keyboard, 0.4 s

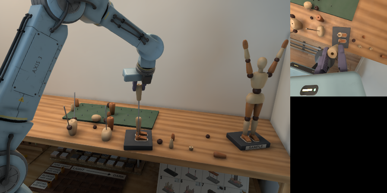R -7 288 894, -13 88 45, 96 0 27, 24. Camera 541, 1 34 94, 100 -2 0

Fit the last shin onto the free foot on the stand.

> f47 x10
